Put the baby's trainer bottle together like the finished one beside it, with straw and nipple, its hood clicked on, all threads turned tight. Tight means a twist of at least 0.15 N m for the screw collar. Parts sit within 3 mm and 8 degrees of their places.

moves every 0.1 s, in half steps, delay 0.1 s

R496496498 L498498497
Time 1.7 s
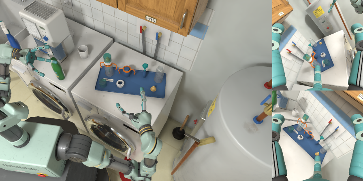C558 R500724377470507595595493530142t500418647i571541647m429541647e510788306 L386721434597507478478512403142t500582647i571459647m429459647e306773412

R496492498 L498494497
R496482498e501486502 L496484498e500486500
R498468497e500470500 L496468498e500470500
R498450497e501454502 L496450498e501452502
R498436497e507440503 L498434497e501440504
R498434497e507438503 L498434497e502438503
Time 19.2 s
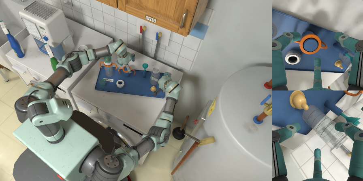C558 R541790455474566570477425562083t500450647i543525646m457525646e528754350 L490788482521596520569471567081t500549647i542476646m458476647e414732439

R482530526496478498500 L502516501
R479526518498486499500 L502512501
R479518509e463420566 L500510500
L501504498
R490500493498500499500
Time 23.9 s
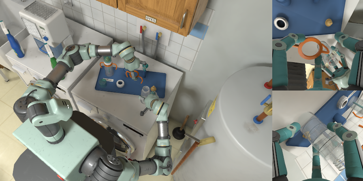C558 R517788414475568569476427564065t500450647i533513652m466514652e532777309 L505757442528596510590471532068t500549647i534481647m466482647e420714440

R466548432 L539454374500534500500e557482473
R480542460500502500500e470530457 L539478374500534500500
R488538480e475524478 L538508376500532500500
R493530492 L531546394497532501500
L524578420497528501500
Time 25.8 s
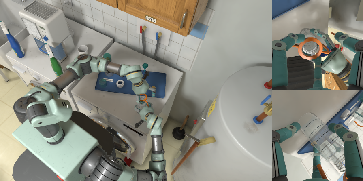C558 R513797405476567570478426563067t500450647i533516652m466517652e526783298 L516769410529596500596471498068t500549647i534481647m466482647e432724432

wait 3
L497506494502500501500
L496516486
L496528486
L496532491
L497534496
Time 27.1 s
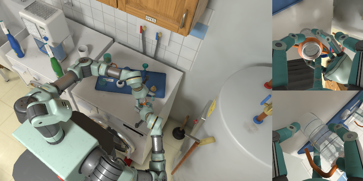C558 R513797405476567570478426563067t500450647i533516652m466517652e526783298 L515779409529596500596471498068t500549647i534481647m466482647e432730431

hold
hold
hold
Li499500500m501500500
L497496501i499500500m501500500
Lt500502500i501499500m499499500
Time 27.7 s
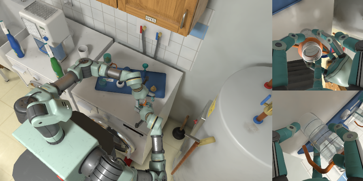C558 R513797405476567570478426563067t500450647i533516652m466517652e526783298 L515780409529596500596471498070t500549647i535481648m465482647e432730431

Lt500503500i502499500m498499500
Lt500505500i503498500m497498500
L496494500t500503500i503498500m497498500
L493476501t500499500i505496500m494496500
L489456503501498498500t500496500i505496499m495496500
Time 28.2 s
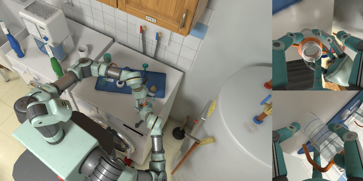C558 R513797405476567570478426563067t500450647i533516652m466517652e526783298 L515779409529596500596471498079t500553647i539478648m461479647e432730431

L485432524502494492500
L482422552503490486500
L482428586504484480500m499499500
L484442612504482475500
L486462626503478472500e433516528
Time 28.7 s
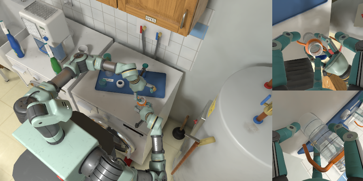C558 R513797405476567570478426563067t500450647i533516652m466517652e526783298 L513766420538592505592462504082t500550647i543476647m458476647e424724437

L488478634504478471500
L489490637504476471500
L492498640505476469500
L493504639505476469500
L494510637505478469500
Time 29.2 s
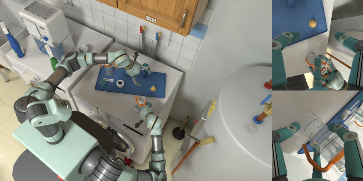C558 R513797405476567570478426563067t500450647i533516652m466517652e526783298 L512763448554583514581444517083t500550647i543476647m457476647e411730441

L496516633506480471500
L497522625506480476500
L501526602504484480500
L504526574503488486500
L502518544
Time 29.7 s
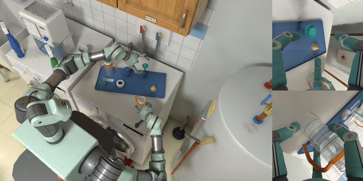C558 R513797405476567570478426563067t500450647i533516652m466517652e526783298 L512767470564573523569432524083t500550647i543476647m457476647e407737440

hold
L499500506
L500498500501500498500
hold
hold
L498498499
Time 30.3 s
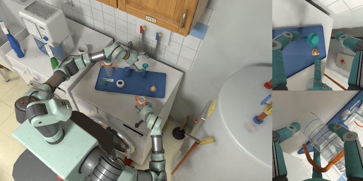C558 R513797405476567570478426563067t500450647i533516652m466517652e526783298 L513769474566571525567430525083t500550647i543476647m457476647e407739439

L504504500t500492500i493504500m505502500
L515516506t500489500i491505500
L525526509t500495500i496502500
L532534512t500496500i496502500m504503500
L531534510501498498500m504503500
L527528509t500497499i496502499m503502499
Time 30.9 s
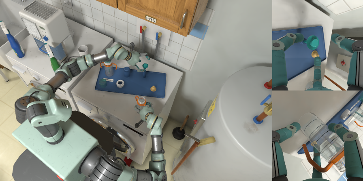C558 R513797405476567570478426563067t500450647i533516652m466517652e526783298 L517773475566571525567430525067t500540647i536479647m463479647e413741437

L518520505t500493498i492505498m507504498
Lt500501500i499500500m501501500
Lt500502501i502499501
L500498500t500503501
hold
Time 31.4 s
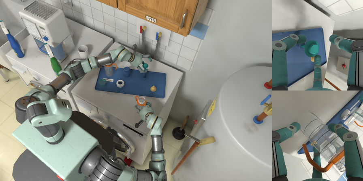C558 R513797405476567570478426563067t500450647i533516652m466517652e526783298 L520777476566571525566429525060t500538646i532481646m467481646e416742435

hold
Li496502501m504501501
hold
Li496502500m504502500
Li495503500m504503500
Li495503499m504503499
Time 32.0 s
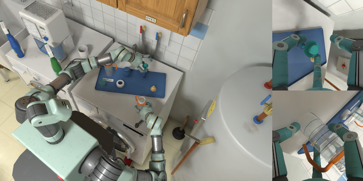C558 R513797405476567570478426563067t500450647i533516652m466517652e526783298 L520776476566571526566429525056t500539647i530483647m470482647e416742435

Lm504503499
Lm504502500
Li496502499m504502500
Li495502499m505501500
Lm506501499
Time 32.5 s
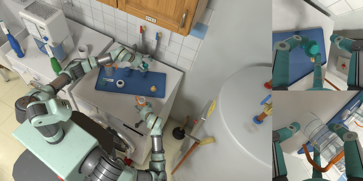C558 R513797405476567570478426563067t500450647i533516652m466517652e526783298 L520776476566571526566429525050t500539647i526485647m473486647e416742435

Li494501499m507501498
Lm507500498
Li493500498
hold
L497486501
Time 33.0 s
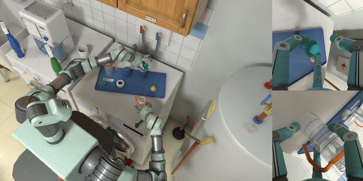C558 R513797405476567570478426563067t500450647i533516652m466517652e526783298 L520776476566571526566429525049t500539647i526486647m475485647e416742435

L497466501
L498436499
L498404499
L497382489500502500500
L496370473500508500500e501434519
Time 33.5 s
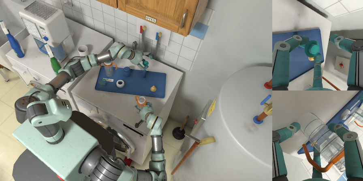C558 R513797405476567570478426563067t500450647i533516652m466517652e526783298 L520766477566570526566429525049t500539647i526485647m474485647e416734438

L491378443499514502500e493444517
L487394412500518500500
L484416385500522500500
L483436369500524500500
L481452359499526502500
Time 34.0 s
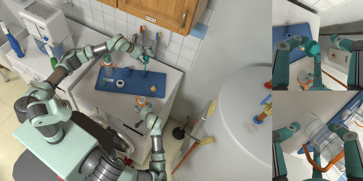C558 R513797405476567570478426563067t500450647i533516652m466517652e526783298 L519745462569570519568429518049t500539647i526485647m474485647e412726441

L481462355499526502500
L481470352498526499500
L482478350498526499500
L481486352498526499500
L482492353499524502500
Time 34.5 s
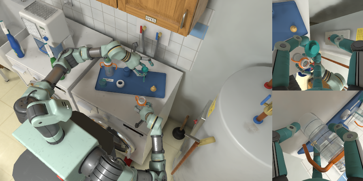C558 R513797405476567570478426563067t500450647i533516652m466517652e526783298 L516738432571570507570429506049t500539647i526485647m474485647e411724442

L485500370499522502500
L488508394499516502500
L490512429500512500500
L492508460
hold
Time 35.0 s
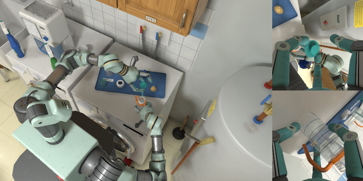C558 R513797405476567570478426563067t500450647i533516652m466517652e526783298 L513739410571571498571429497049t500539647i526485647m474485647e415725441

hold
hold
hold
L497520501
L497542501e492542494
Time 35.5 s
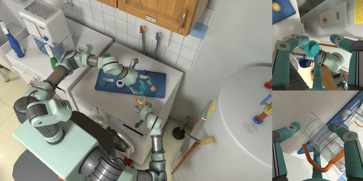C558 R513797405476567570478426563067t500450647i533516652m466517652e526783298 L513740409571571497571429497049t500539647i526485647m474485647e415726441

L497572501
L497588501
L497600501
L497604501
L498596499
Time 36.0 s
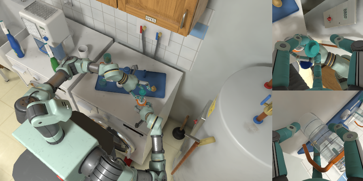C558 R513797405476567570478426563067t500450647i533516652m466517652e526783298 L513757409571571497571429497049t500539647i526485647m474485647e411739438

L498582499
L498562499
L497546501
L497536501
L496530498
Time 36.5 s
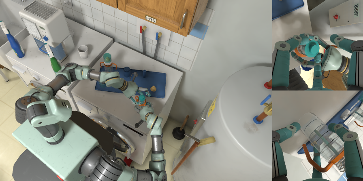C558 R513797405476567570478426563067t500450647i533516652m466517652e526783298 L513770409571571497571429497049t500539647i526485647m474485647e409748435

L498520499
hold
hold
hold
Li495500499m505500499
L497498501i498500500m502500500
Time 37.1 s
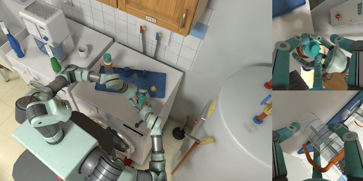C558 R513797405476567570478426563067t500450647i533516652m466517652e526783298 L513773409571571497570429497049t500539647i526486646m474486647e408749435

Lt500501500i501499500m499499500
Lt500503500i502498500m498498500
L498498499t500504500i503498500m497497500
L496496498t500504500i503498500m497497500
L488480501t500501500
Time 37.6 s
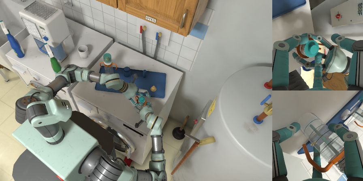C558 R513797405476567570478426563067t500450647i533516652m466517652e526783298 L513773409571571497571429497056t500542647i529484647m471484647e408749435

L481464506500498500500t500497500i505496500m495496500
L479452532500494500500
L486458561500488500500
L501478593500484500500
L516504612498480499500
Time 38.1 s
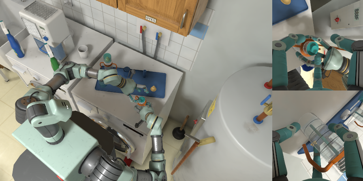C558 R513797405476567570478426563067t500450647i533516652m466517652e526783298 L511766417571571501571429500063t500540647i534481647m466481647e405745438

L529534621498476499500
L538556617500474500500
L543576604500474500500
L546592589500474500500
L548602573500476500500
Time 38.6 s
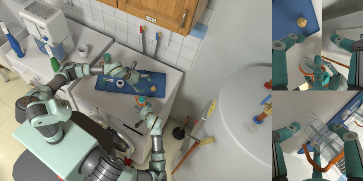C558 R513797405476567570478426563067t500450647i533516652m466517652e526783298 L518777439569571512570430513063t500540647i534481647m466480647e408749435

L546608554500478500500
L540594535503482499500
L530576520503486499500
L518546509
hold
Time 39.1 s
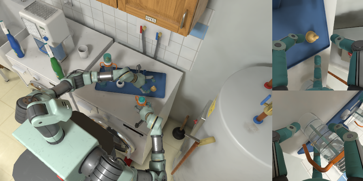C558 R513797405476567570478426563067t500450647i533516652m466517652e526783298 L526795448568571520568429521063t500540647i534481647m466480647e416757428

L500508500500498500500
hold
L498498499
hold
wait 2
L501496498
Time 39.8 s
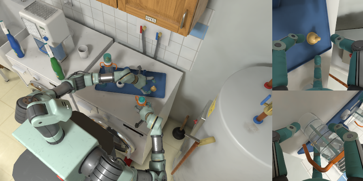C558 R513797405476567570478426563067t500450647i533516652m466517652e526783298 L526796448567571521568430521063t500540647i534481647m466480647e417757427

hold
hold
hold
hold
L512506504t500495500i495503500m505503500
L527516509
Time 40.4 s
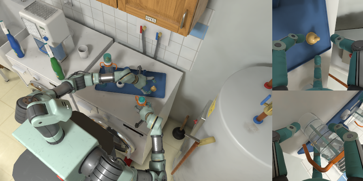C558 R513797405476567570478426563067t500450647i533516652m466517652e526783298 L527796448567571521568430521061t500539647i533481647m467481647e417757427

L536530512t500495500m505503500
L539538512t500495500i495503500m505503500
L529538509t500499499i498501499m502501499
L520532506t500495499i494504498m507504498
L510520503501500498500t500497500i499501500m502501500
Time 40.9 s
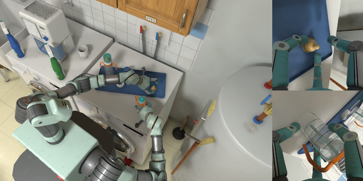C558 R513797405476567570478426563067t500450647i533516652m466517652e526783298 L534803450567571521568430521045t500532646i526485646m474485646e426757422

Lt500497500i497502500m504502499
Lt500500501i501499501m499499501
hold
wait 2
Li497501501m503502501
hold
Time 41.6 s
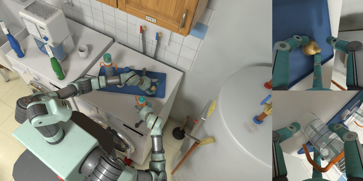C558 R513797405476567570478426563067t500450647i533516652m466517652e526783298 L535805450568571521567429521043t500530647i526485647m475485647e426758421

Lm503502500
Li496502500m505503499
Li496503500
Li496503499m504502499
Li495503499m505502499
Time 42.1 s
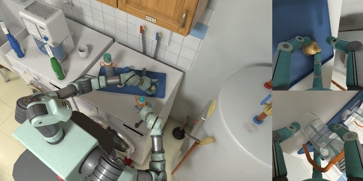C558 R513797405476567570478426563067t500450647i533516652m466517652e526783298 L535805450568571521567429521037t500530647i522487648m479489647e426758421

Li494503498m506502499
Li493502498m507501498
Li492500498m507500498
Li492499498m507499498
Lm508499498
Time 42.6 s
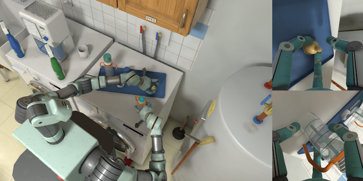C558 R513797405476567570478426563067t500450647i533516652m466517652e526783298 L535805450568571521567429521035t500530647i521489648m480489647e426758421

hold
hold
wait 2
L496498500
hold
hold
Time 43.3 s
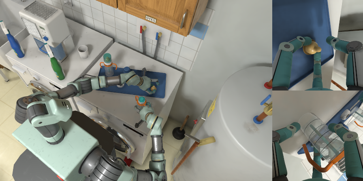C558 R513797405476567570478426563067t500450647i533516652m466517652e526783298 L535805450568571521567429521036t500530647i521488648m480488648e426758421

hold
L498486499
L498470499
L496446498500504500500
L493426492500508500500
L486404479500512500500
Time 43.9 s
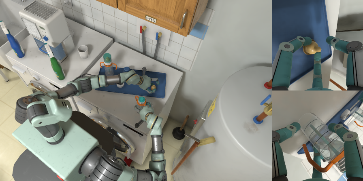C558 R513797405476567570478426563067t500450647i533516652m466517652e526783298 L535800450568571520567429521036t500530647i521488648m480488648e425755424

L477388466500516500500
L467382447500518500500
L458386433500520500500
L451398418500522500500
L445410408499524502500
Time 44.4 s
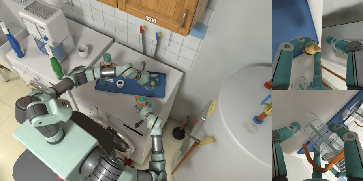C558 R513797405476567570478426563067t500450647i533516652m466517652e526783298 L530779441570570513569429513036t500530647i521488648m480488648e418747432

L440422399499524502500
L439434393500522500500
L438448391500520500500
L439462393500520500500e477498508
L448478409497516501500
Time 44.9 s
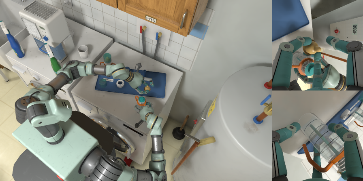C558 R513797405476567570478426563067t500450647i533516652m466517652e526783298 L518765420571570503570429502036t500530647i521488648m480488648e411742437

L461494432497512501500
L477502458
hold
hold
hold
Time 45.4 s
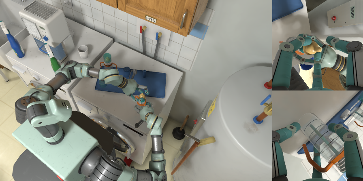C558 R513797405476567570478426563067t500450647i533516652m466517652e526783298 L512764409571571497571429498036t500530647i521488648m480488648e409743437

hold
L496512498
L496524498
L496532498
L497530501
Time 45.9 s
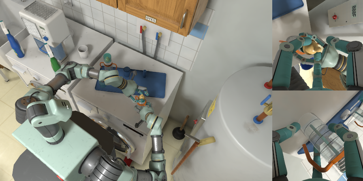C558 R513797405476567570478426563067t500450647i533516652m466517652e526783298 L512767409571571497571429498036t500530647i521488648m480488648e408746436

L498520499
hold
hold
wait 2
L497498501i496500499m504500499
L497496501i499500500m501500500
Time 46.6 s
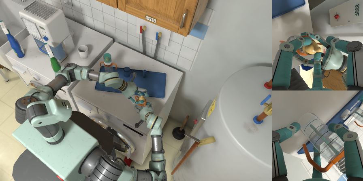C558 R513797405476567570478426563067t500450647i533516652m466517652e526783298 L512770409571571497571429498036t500530647i521488648m480488648e408747436

Lt500502500i501499500m499499500
Lt500503500i502499500m498499500
Lt500505500i503498500m497498500
L496494500t500507500i509494499m490494499
L487478500497496501500t500513500i514491499m485492499
